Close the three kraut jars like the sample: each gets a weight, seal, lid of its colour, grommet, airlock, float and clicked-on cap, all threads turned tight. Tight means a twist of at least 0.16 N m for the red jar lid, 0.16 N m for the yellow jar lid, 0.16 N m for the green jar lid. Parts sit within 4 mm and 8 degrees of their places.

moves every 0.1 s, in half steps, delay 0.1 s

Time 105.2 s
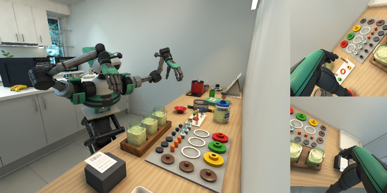C516 R455541440500600501560501420096t515488623i521606624m504606625r487607622l472604602e364525439 L545541521500600500440500580096t515512623i521394624m504394625r487393622l472396602e521548604

hold
Lm500502500
Li498500500m500519499r500511501l500502501
Li496500500m500544485r500542494l502524507
Li495500500m501555462r502563467l506554496
Lm502541456r503551448l507561468
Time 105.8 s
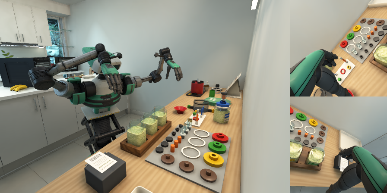C516 R455541440500600501560501420096t515488623i521606624m504606625r487607622l472604602e364525439 L545541521500600500440500580081t515512623i517394624m504438610r488437614l474423609e521548604

Li498500500m502518469l504538454
Lm501504487l502511463
Lm500501493l500500484
Lr500500495l501500494
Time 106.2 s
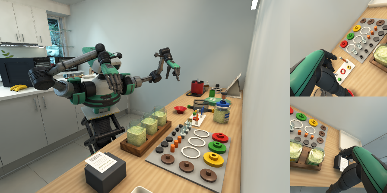C516 R455541440500600501560501420096t515488623i521606624m504606625r487607622l472604602e364525439 L545541521500600500440500580072t515512623i516395624m506456578r490460571l479461562e521548604

B502499496
Lr500499497 B508495486
R500500498 B516489471
B524483458
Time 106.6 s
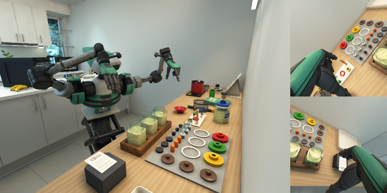C516 R451540436499600500557500418096t515488623i521606624m504606625r487607622l472604602e359525437 L544541513500600499444500583072t515512623i515395624m506457575r490460567l479461559e523548595

B529479449
B532477443
B533477441
B532477442
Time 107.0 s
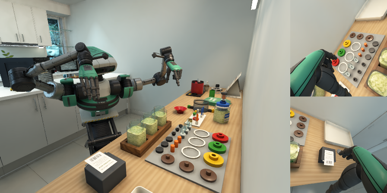C516 R430541411500600501542501409096t515488623i521606624m504606625r487607622l472604602e340525429 L535541471500600500458499591072t515512623i515394624m506457575r490460567l479461559e528548558

B529479448
L498498502 B524483457
B517489469
B509494482
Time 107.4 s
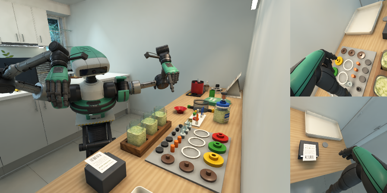C516 R411541394500600501530501405096t515488623i521606624m504606625r487607622l472604602e324525424 L522541440500600501470499595072t515512623i515394624m506457575r490460567l479461559e527548528

hold
hold
hold
hold
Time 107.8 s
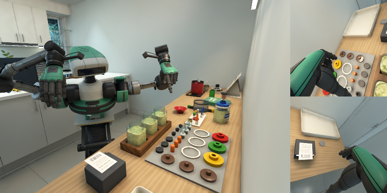C516 R410541395500600501529501404096t515488623i521606624m504606625r487607622l472604602e323525425 L522541440500600500471500596072t515512623i515394624m506457575r490460567l479461559e527548526

hold
hold
hold
hold
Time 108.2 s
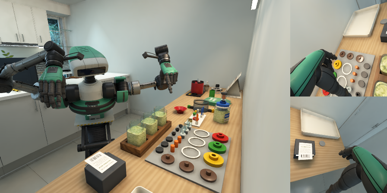C516 R409541394500600501529501404096t515488623i521606624m504606625r487607622l472604602e323525424 L522541439500600500471500596072t515512623i515394624m506457575r490460567l479461559e527548526

L506510489500498500500t500495501i500505501
L515524472500494500500t500489502i500510502
L525542454500490500500t500488501i500511501
L533556442500486500500t500487500i500513500
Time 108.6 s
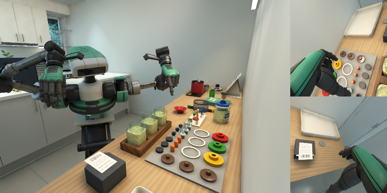C516 R409541394500600501529501404096t515488623i521606624m504606625r487607622l472604602e323525424 L525546434500600501467499595057t515503625i516404626m506457575r490460567l479461559e527548524

L537564433500484500500t500490500i500511500
L539568431500484498500t500489500i500512500
L540568428498482498500t500487500i500513500
L540568426498482498500t500489500i500512500
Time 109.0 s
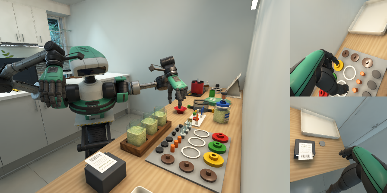C516 R410541394500600501529501404096t515488623i521606624m504606625r487607622l472604602e323525424 L533560419500600501456499590036t515489625i516420625m506457575r490460567l479461559e528548518

L540568426498482498500t500490500i500505500
L540570428498482498500t500498500i500505500e498496451
L540568428498482500500t500498500e495496446
L542566428498484498500t500501500i500502500e492496440
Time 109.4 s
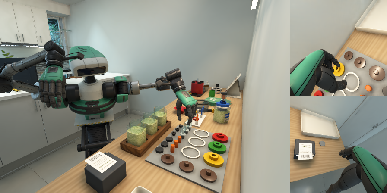C516 R410541394500600501529501404096t515488623i521606624m504606625r487607622l472604602e323525425 L541575404499600501445499584024t515481625i516427626m506457575r490460567l479461559e527547507

L542570426500484498500t500491498i500508498m500500498r500500498l500499499
L542568426500482498500t500498500i499501500m501500500r500500499l500499500
L540568426498482498500t500494499i500505499m501500500
L538566429498482498500t500502501i500497501m500500501l500500501
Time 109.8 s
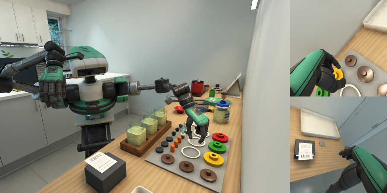C516 R410541394500600501529501404096t515488623i521606624m504606625r487607622l472604602e323525424 L550590388499600501435499576018t515477624i515431625m507457574r490460566l479460559e523549491

L537562433498484498500i500498500
L534556438498486498500
L525540454498490498500t500501500
L516524470498492498500
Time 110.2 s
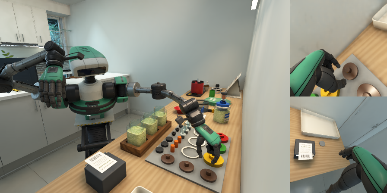C516 R410541394500600501529501404096t515488623i521606624m504606625r487607622l472604602e323525424 L556602376499600501429499570020t515478625i516429625m506457574r490460566l479461559e517553478

L507510486
hold
hold
hold
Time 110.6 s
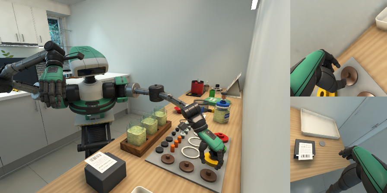C516 R410541394500600501529501404096t515488623i521606624m504606625r487607622l472604602e323525424 L558604374500600500427500568021t515478625i516429625m506457574r490460566l479461560e513555472

hold
hold
L502496500
hold
hold
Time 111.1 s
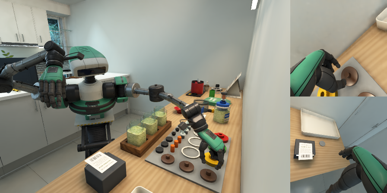C516 R410541394500600501529501404096t515488623i521606624m504606625r487607622l472604602e323525424 L558604373500600500427500568021t515478625i516429625m506457574r490460566l479461560e512555471

hold
L494510499
L489520498
L492526500
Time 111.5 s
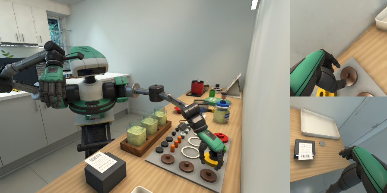C516 R409541394500600501529501404096t515488623i521606624m504606625r487607622l472604602e323525424 L557606373500600500427500568021t515478625i516429625m506457574r490460566l479461560e513555472

L496526501
L498524500
L500518500e497500496
L500510500
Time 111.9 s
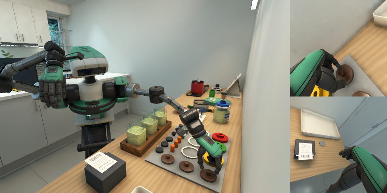C516 R410541394500600501529501404096t515488623i521606624m504606625r487607622l472604602e323525424 L556611373500600500427500568021t515478625i516429625m506457574r490460566l479461560e513557472

hold
hold
Lt500496500i500501500
Lt500491500i500507500
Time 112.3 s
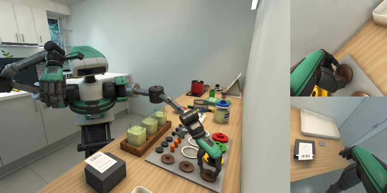C516 R410541394500600501529501404096t515488623i521606624m504606625r487607622l472604602e323525425 L556612373500600500427500568020t515478625i516429625m506457574r490460566l479461560e513557472

Lt500487500i500510501
Lt500489500i500511500
Lt500496500i500505500
Lt500499499i500504499
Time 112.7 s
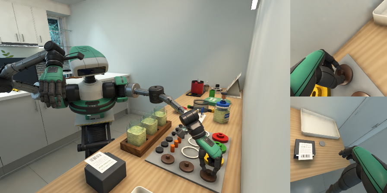C516 R409541394500600501529501404096t515488623i521606624m504606625r487607622l472604602e323525425 L556611373500600500427500568007t515468625i515437626m506457574r490460566l479461560e513557472

Lt500493497i501509497m500500498r500500499l500500499
Lt501487495i502514495m500500497r500500497l500500497
L500496500t501485495i502515495m500500497
L498480500m500500497r500500497
L496462503i502513496m500500497r500500497l501499498
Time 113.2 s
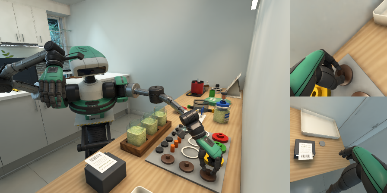C516 R410541394500600501529501404096t515488623i521606624m504606625r487607622l472604602e323525424 L556610373500600500427500568005t515467624i515439625m506457571r490460563l479461557e513556472

L486442511500506500500m500500497l501499498
L470432523500512500500m500500497r500500497l501499498
L449436539500522500500t502486496m500500497l500500498
L431450553500530500500m500500497r499500497l500500498
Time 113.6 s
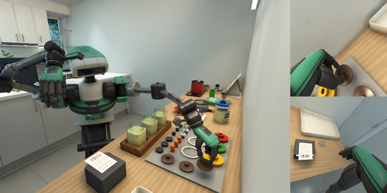C516 R410541394500600501529501404096t515488623i521606624m504606625r487607622l472604602e323525424 L550598378500600500433500574005t515467624i515438625m506456567r491460559l479459554e518551481

L420458559500534500500
L419460562502536502500m500500497r500499498l500499498e529486580
L418460560502536502500
L418460560502534502500
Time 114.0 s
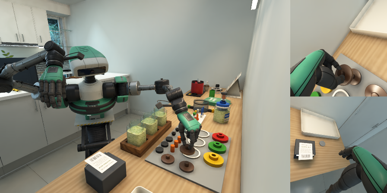C516 R410541394500600501529501404096t515488623i521606624m504606625r487607622l472604602e323525424 L534589390501600500454501589005t515467624i515438625m506456564r490459557l479459552e525549498

L418460560500534502500m500499499r499499499l500499499
L419460562500536502500
L420458559502536502500
L420458559502534502500r500498499
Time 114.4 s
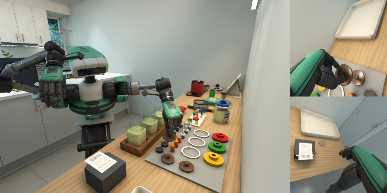C516 R410541394500600501529501404096t515488623i521606624m504606625r487607622l472604602e323525424 L517580403501600499478501597005t515467624i515438625m506455563r490458556l478458551e527550510

L418460560502534502500
L418462560500536502500
L417470562500536502500
L415480563502536502500
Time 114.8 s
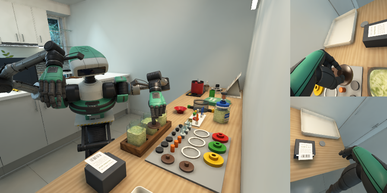C516 R410541394500600501529501404096t515488623i521606624m504606625r487607622l472604602e323525424 L499572416500600499503501600005t515467624i515438625m506455563r490457555l478458551e528550517

L420492559502534502500
L429500551502530502500
L447504540500522502500
L464506526500514502500
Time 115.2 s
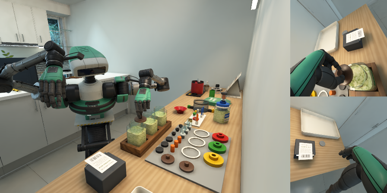C516 R409541394500600501529501404096t515488623i521606624m504606625r487607622l472604602e323525424 L485572427500600499524501597005t515467624i515438625m506455563r490457555l478458551e528552522

L484504511
L495500503502504500500
hold
hold
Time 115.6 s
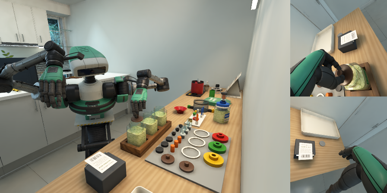C516 R410541394500600501529501404096t515488623i521606624m504606625r487607622l472604602e323525424 L483572429500600500527500596005t515467624i515438625m506455563r490457555l478458551e528552523

L498512498
L494526499
L496534501
L498536500
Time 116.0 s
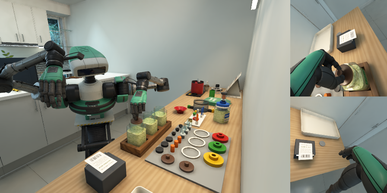C516 R410541394500600501529501404096t515488623i521606624m504606625r487607622l472604602e323525424 L482577429500600500527500596005t515467624i515438625m506455563r490457555l478458551e528553524

L500536500
L500536500
L500532500
L500526500
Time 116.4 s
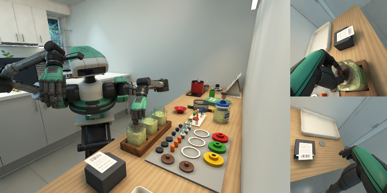C516 R410541394500600501529501404096t515488623i521606624m504606625r487607622l472604602e323525424 L482585429500600500527500596005t515467624i515438625m506455563r490457555l478458551e528555525

L498514500
hold
hold
Lt500486495i502514495
L500500500t500489497i502511497
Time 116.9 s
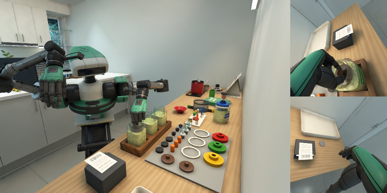C516 R410541394500600501529501404096t515488623i521606624m504606625r487607622l472604602e323525424 L482587429500600500527500596005t515467624i515438625m506455563r490457555l478458551e528555526

Lt500496499i501504499
Lt501500500i500499500
Lt501501500i500499500
Lt500502500i499498500
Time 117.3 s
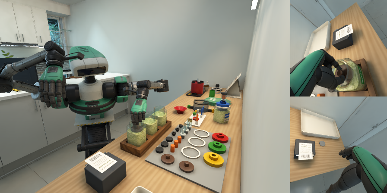C516 R410541394500600501529501404096t515488623i521606624m504606625r487607622l472604602e323525424 L482587429500600500527500596007t515469624i516438626m506455563r490457555l478458551e528555526

Lt500502500i499497500
Lt500504500i499495500
Li500494500
Lt501505500i500493500
Lt500506500i499492500
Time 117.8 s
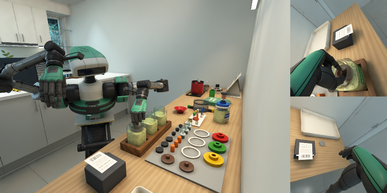C516 R410541394500600501529501404096t515488623i521606624m504606625r487607622l472604602e323525424 L482587429500600500527500596007t515468624i516438625m506455563r490457555l478458551e528555526

Lt500507500i499491500
Lt500508500i499490501
L500498498t500509500i499489501
L500482498t500510501i499488502
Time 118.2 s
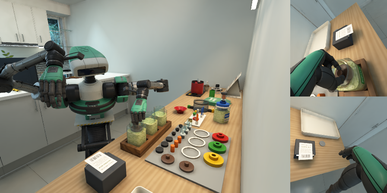C516 R410541394500600501529501404096t515488623i521606624m504606625r487607622l472604602e323525424 L482587429500600500527500596006t516468623i516438624m506455563r490457555l478458551e528555526

L500462498500498500500t499513501i498485501m500500501r500501501l500500501
L507434493t499516501i499482501m500500504r500502504l500502503
Re502500500 L521424483500494500500t499506501i499490500m500502507l501503504e501474475
L548454464500482500500t500499500i501500500m500502508r500502506l500501503
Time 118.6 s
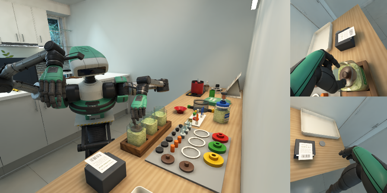C516 R409541394500600501529501404096t515488623i521606624m504606625r487607622l472604602e323525424 L483577428500600500526500597029t515483624i514422626m506456565r490458558l478459553e528552523

L574494444500472500500t500495500i501507500m500500506r500500504l501502503
L585528437500470500500i501507500m500499504r500500503l501502503
L587542435500472500500r500500502l501501503
L583550438500472500500t500499500i500502500m500500502r500500502
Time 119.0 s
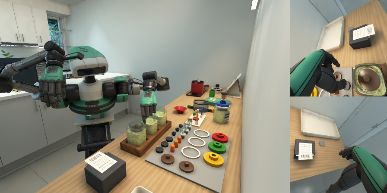C516 R410541394500600501529501404096t515488623i521606624m504606625r487607622l472604602e323525424 L498577416500600500507500600022t515479624i515427626m506456573r490459563l479462557e528551517

L580554441500472498500r500500502
L580558441498470498500r500500502l500500501e499500464
L579558439498470498500l500500501e497498464
L579556439498470498500
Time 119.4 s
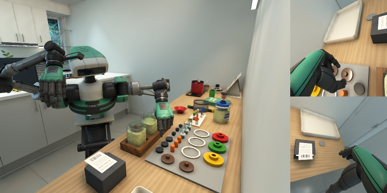C516 R409541394500600501529501404096t515488623i521606624m504606625r487607622l472604602e323525424 L513587404499600501489499599021t515479624i515428626m506457574r490459565l479461558e528551511

L578556441500472498500
L574556444500472498500
L567550449498474498500
L551536461498480498500
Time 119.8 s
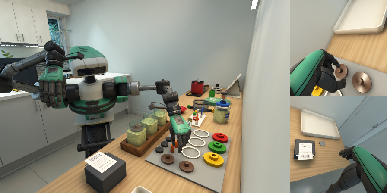C516 R410541394500600501529501404096t515488623i521606624m504606625r487607622l472604602e323525424 L530598392499600501468499595021t515478624i515428626m506457574r490459566l479461559e526552500

L534522475498488498500
L516512489
hold
hold
